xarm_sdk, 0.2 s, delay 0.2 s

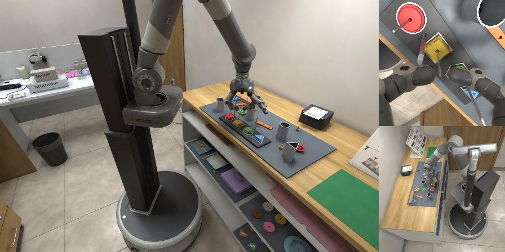R 459 170 111, 9 2 -100, 100 4 9, 16, tips 0 -21 157, 30 118 162, 0 18 160, -30 118 162. Base. Camera 406 -703 605, -20 79 -58, 97 23 -2
arm.set_servo_cartesian([459.1, 169.5, 111.1, 174.9, -0.9, 92.2])
arm.set_gripper_position(88)
arm.move_thumb(0.0, -20.7, 157.4)
arm.move_index(30.3, 118.4, 162.2)
arm.move_middle(0.0, 18.3, 159.7)
arm.move_ring(-30.3, 117.5, 162.5)
base.move(0.0, 0.0, 0.0)

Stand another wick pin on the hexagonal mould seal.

arm.set_servo_cartesian([460.1, 174.1, 147.3, 174.9, -0.9, 92.2])
arm.set_gripper_position(91)
arm.move_thumb(0.0, -21.0, 157.6)
arm.move_index(30.3, 124.4, 157.2)
arm.move_middle(0.0, 18.5, 159.7)
arm.move_ring(-30.3, 124.0, 157.9)
